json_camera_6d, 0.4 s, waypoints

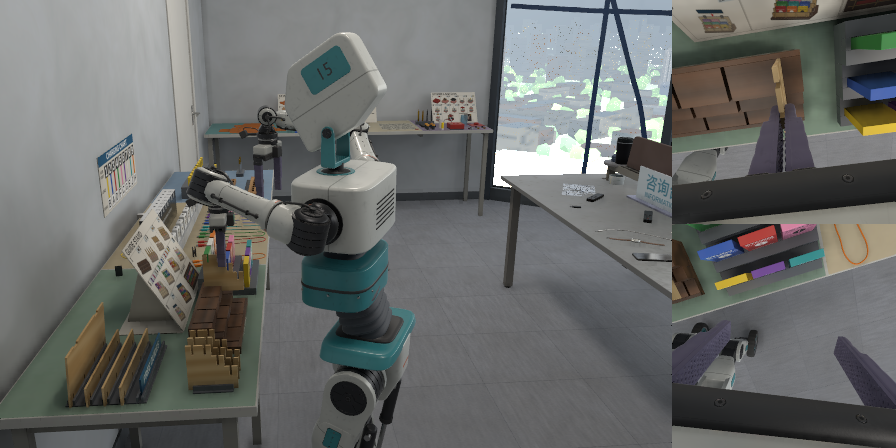R -229 -113 2109, 0 95 31, 34 -29 89, 128. L -356 119 1912, 0 95 31, -8 -31 95, 4. Base. Camera 864, 0 -95 -31
{"right": {"position": [-0.229, -0.113, 2.109], "rotation": [-0.939, -0.103, 0.329, 0.345, -0.290, 0.893], "gripper": 0.128}, "left": {"position": [-0.356, 0.119, 1.912], "rotation": [-0.997, 0.026, -0.075, -0.079, -0.306, 0.949], "gripper": 0.004}, "base": [0.000, 0.000, 0.000]}

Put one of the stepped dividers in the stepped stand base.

{"right": {"position": [-0.229, -0.113, 2.109], "rotation": [-0.939, -0.103, 0.329, 0.345, -0.290, 0.893], "gripper": 0.128}, "left": {"position": [-0.356, 0.160, 1.926], "rotation": [-0.997, 0.026, -0.075, -0.079, -0.305, 0.949], "gripper": 0.000}, "base": [0.000, 0.000, 0.000]}
